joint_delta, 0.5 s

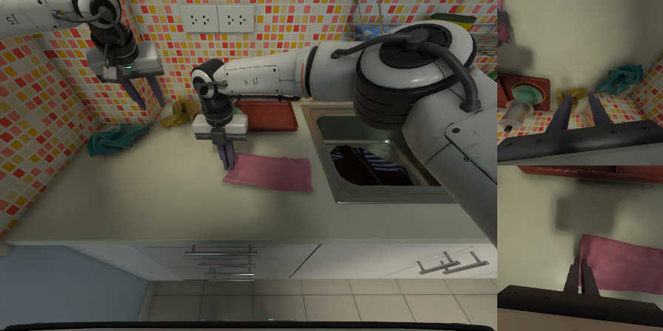R joints 103 -11 -116 54 -64 78 -115, 511 59 16, -1 -6 -100, -11 -99 6, 6. L joints 113 40 -106 84 -95 80 -116, 623 280 159, 41 15 -90, -35 94 0, 40. Torso joints 361. Base. Head 0 49. Camera 148 0 427, 66 0 -75, 0 -100 0

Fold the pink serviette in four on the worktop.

R514510507515503507503497 L500500500501500500500500 B500500500 E500499
